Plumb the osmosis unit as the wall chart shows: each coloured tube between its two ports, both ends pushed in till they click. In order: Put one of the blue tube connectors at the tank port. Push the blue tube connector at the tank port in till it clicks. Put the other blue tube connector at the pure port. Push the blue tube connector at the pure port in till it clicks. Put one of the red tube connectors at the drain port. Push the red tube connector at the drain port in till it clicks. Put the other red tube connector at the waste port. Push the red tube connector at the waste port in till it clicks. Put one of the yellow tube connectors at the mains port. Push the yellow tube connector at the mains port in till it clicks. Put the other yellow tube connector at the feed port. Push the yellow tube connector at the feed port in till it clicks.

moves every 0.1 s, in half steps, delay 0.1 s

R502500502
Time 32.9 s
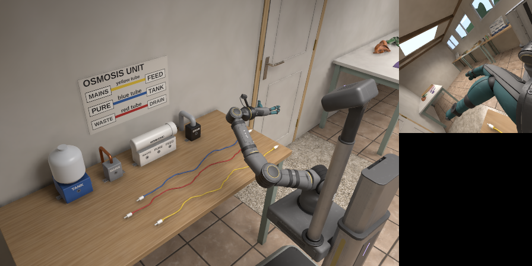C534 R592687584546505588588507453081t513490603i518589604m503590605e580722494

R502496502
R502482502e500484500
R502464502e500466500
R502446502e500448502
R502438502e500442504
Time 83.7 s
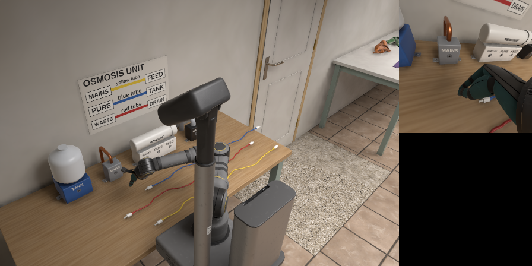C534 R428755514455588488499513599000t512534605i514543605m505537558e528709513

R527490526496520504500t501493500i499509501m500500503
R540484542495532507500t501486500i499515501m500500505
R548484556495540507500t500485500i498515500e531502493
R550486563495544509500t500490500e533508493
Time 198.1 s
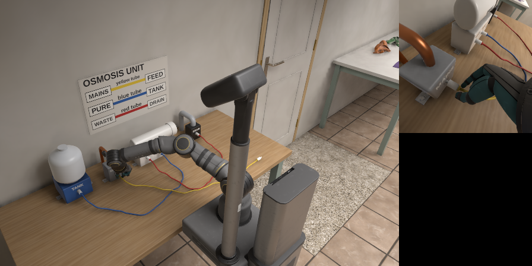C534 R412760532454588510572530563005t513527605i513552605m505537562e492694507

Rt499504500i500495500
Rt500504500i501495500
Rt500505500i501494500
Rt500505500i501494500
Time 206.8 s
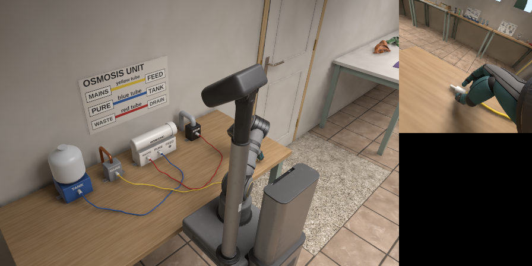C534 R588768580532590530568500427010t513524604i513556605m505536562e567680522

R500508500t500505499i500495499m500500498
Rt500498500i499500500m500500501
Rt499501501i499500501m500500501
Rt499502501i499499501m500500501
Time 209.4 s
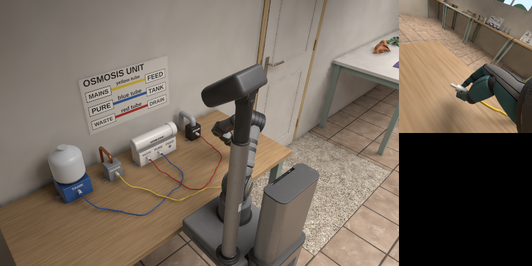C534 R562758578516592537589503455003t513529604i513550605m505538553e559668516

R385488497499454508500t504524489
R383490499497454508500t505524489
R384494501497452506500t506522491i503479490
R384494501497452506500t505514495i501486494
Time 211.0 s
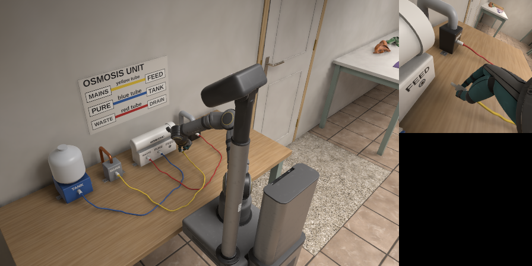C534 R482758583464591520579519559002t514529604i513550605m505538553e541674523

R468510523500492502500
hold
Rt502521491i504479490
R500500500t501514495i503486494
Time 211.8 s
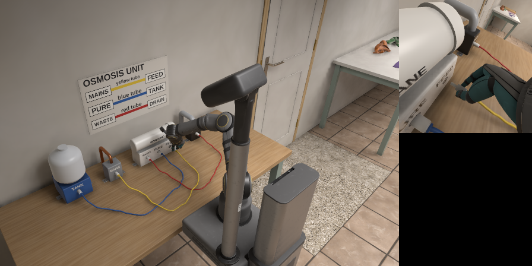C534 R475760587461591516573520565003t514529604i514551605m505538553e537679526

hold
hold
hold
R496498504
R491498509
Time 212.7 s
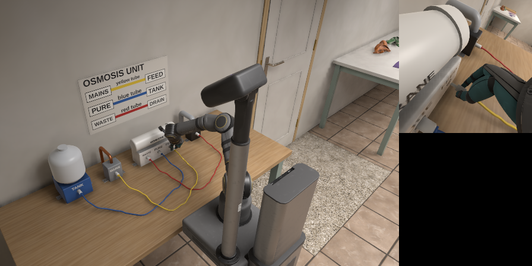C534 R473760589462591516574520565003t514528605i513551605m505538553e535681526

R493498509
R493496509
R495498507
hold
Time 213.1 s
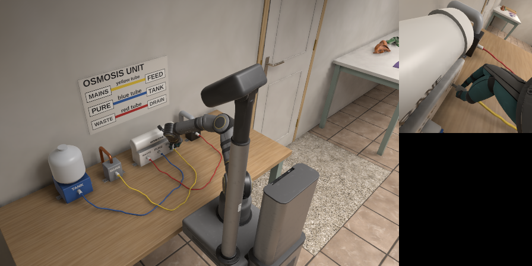C534 R471759590462591516574520565003t513528604i513551605m505538553e534682527

Rt502513496i502487496
R498498502t503516494i503485494
Rt503518493i503482493
Rt503523490i504477489
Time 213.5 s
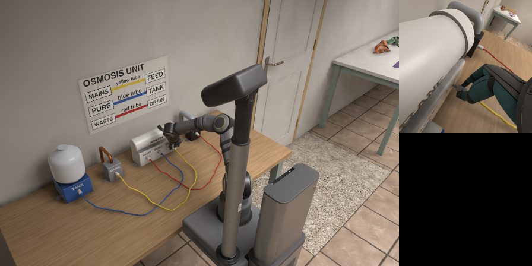C534 R471759590462591516574520565003t513529604i513551605m505538553e534682527

R495500507t504526488i505474487
R491500511t504527487i506472486
Ri505472485
R493500507t505527487
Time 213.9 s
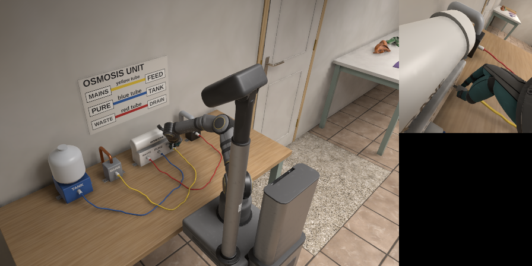C534 R471759591462591516574520565002t512530604i513551605m505538553e533683527

R496502502
R498504502t504521491i504478490
Rt501507498i501492498
Rt500499500i500501500
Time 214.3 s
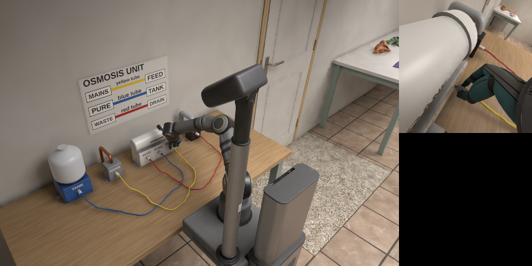C534 R470760591462591516574520565002t512530604i513551605m505538553e533683527

R498502502t500499500
Rt500499500i500502500
Rt500498500i500502500
Rt500496500i499504500
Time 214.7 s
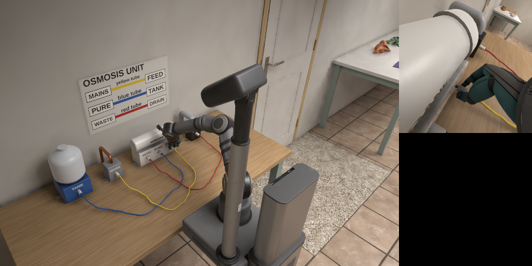C534 R470760591461591516573520565006t512527604i513553606m505538553e533683528

Ri500503500
Ri500501500m500500502
Rt501498500m500497504
R504500498t501499500m500498506
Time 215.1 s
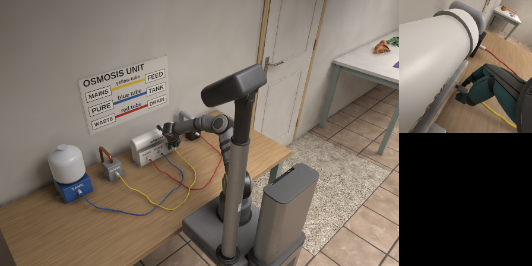C534 R470760592461591516573520565010t512524604i513556606m505538553e533683528

R517502484m500500504e520490498
R530502473m500500503
R528502473m500500502
R517500484m500500502
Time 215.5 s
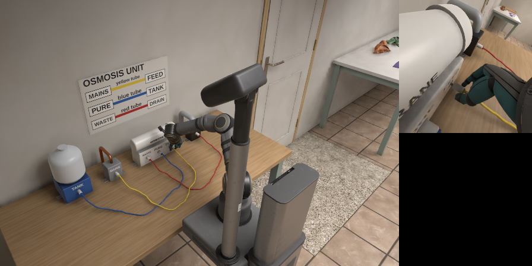C534 R473760589461591516574519565010t512523604i513556606m506536558e535682527

Rm500500502
Rm500500502
Rm500500502
Rt500504500i500494500m500501502
hold
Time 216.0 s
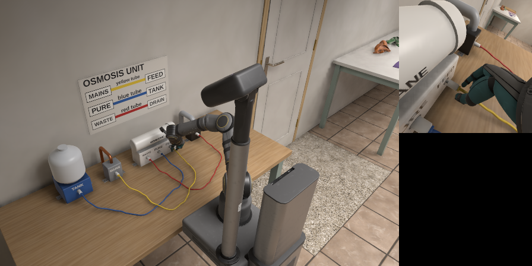C534 R474760588461591516573520565010t512523604i513556606m506536561e537680527

Rt500504500i500493499
Rt500504500i501493499
Rt500504500i501494500
Rt500504500
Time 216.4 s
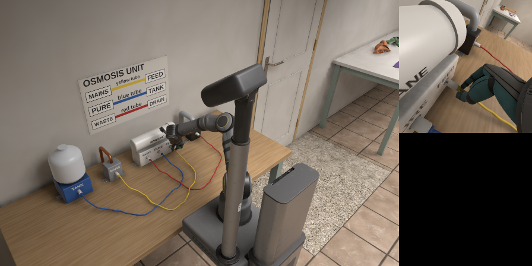C534 R474760588461591516573520565001t513528604i513547605m506537562e537680527

Rt500504500i501495500
Rt500501500i500497499
Rt501511497i502487496m500500499
Rt502516494i503483493m500500497
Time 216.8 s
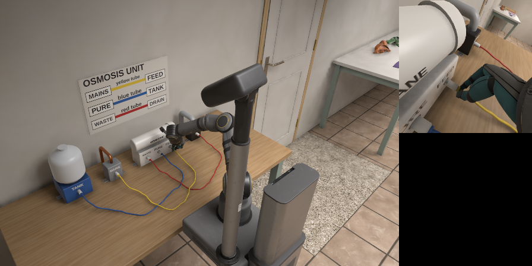C534 R474760588462591516574520565000t512529605i514545606m506537562e537680527

R498498502
R496496502t502519493i504482492m500500497
R494496505t502523491i504479490m500500497
R493496507t503526490i505477488
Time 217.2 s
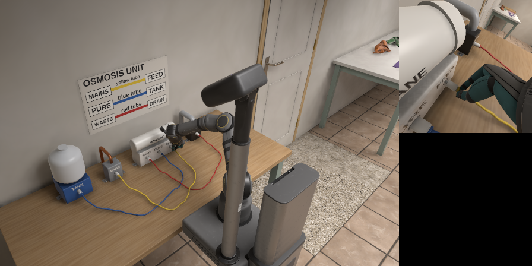C534 R474760588462591516574520565000t513529605i514543605m506537559e537680527

R491498509t503528488i506474486m500500497
R487498511t503530486i506471483
R487500513t504531485i507469482m500500497
R485500515
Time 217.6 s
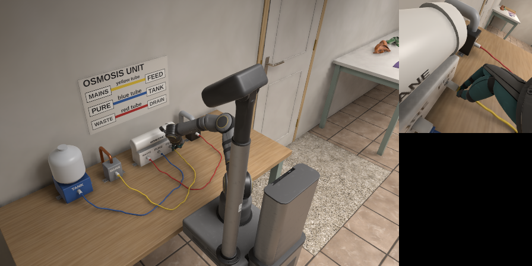C534 R474760588462591516574520565000t513531605i514544606m506537556e536681527

Rm500500498
R489500509m500501498
hold
hold
R496500504t504528486i506472484
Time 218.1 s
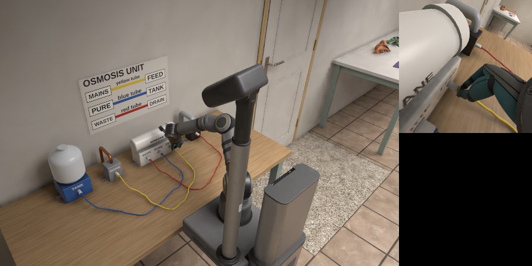C534 R473760589462591516574519565000t513531605i514544606m506538553e535682527

R502500500t502515493i503486493m500499504
Rt500500499i499505500m500498507
R502500500t500494500i499510500m500499506
Rt500493500i499509499m500500505
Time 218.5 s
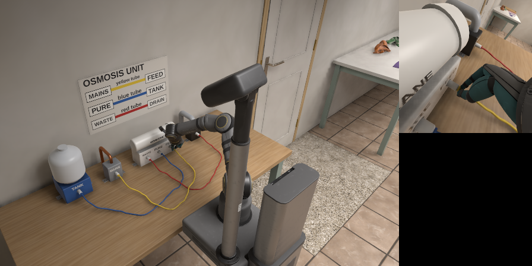C534 R473760589461591516573520565000t512531604i513547606m506536558e536681527

Rt500493500i499507499m500500502
Rt501497500i500503500m500500502
Rt500500501i500500501m500500502
R500498500t500501500
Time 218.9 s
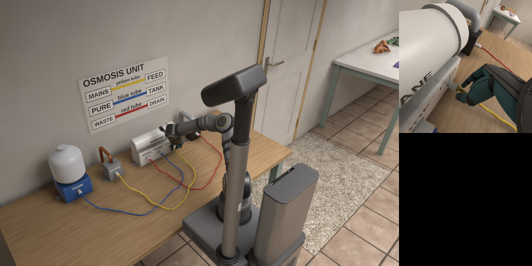C534 R474760589461591516573520565008t513524604i513554605m506536561e536681527

Rt500501500i500499500
hold
hold
R502498500
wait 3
R506482495t500497500i500503500
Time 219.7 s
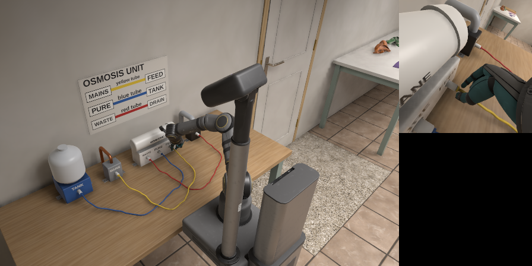C534 R474760589461591516573520565007t513525604i513553605m506536562e536681527

R511460487t500491500i500509500
R522434476t500486500i500514500
R531418465t500486500i500514500
R544408454
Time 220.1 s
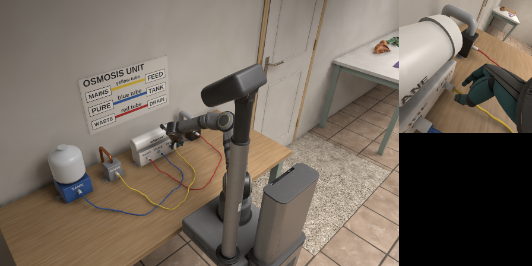C534 R475754587461591516573520565017t513519604i513561605m506536562e538677525

R553404441e556424432
R562408430
R569418421
R571434421
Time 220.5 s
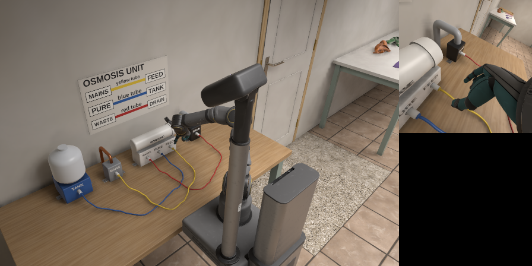C534 R483739578461591517573519565031t513509604i513570605m506536562e547664514

R567448423498500500500e537440388
R558466434
R547478447
R529490467498500498500
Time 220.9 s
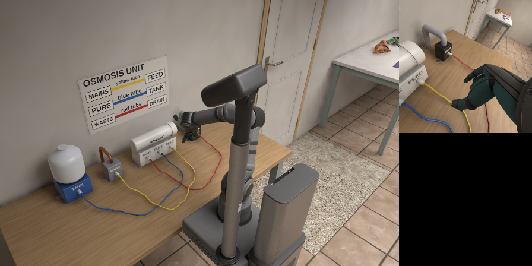C534 R495729565461590517573520565031t513509604i513570605m506536562e554653495

hold
hold
R500500500
hold
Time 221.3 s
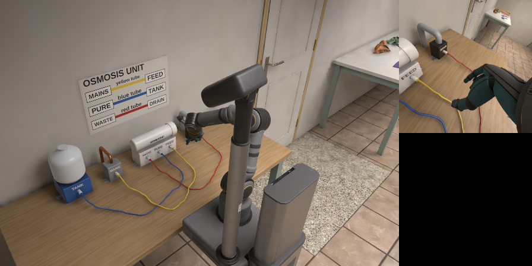C534 R499727561461591516573520565031t513509604i513570605m506536562e557651490

hold
hold
hold
hold
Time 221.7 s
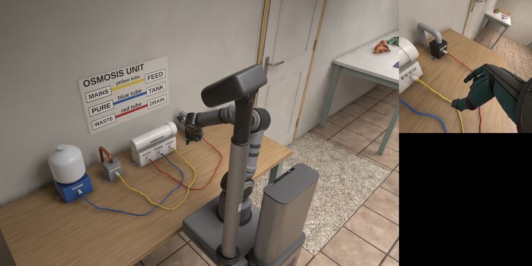C534 R499727560461591516573520565031t513509604i513570605m506536562e557651490

hold
hold
hold
hold
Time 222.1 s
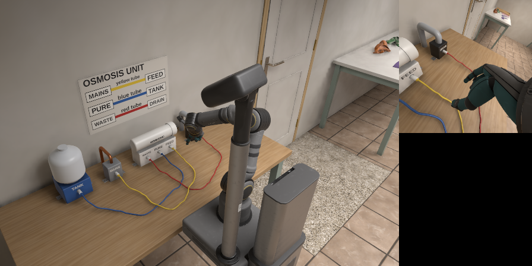C534 R499727560461591516573520565031t513509604i513570605m506536562e557651490

done
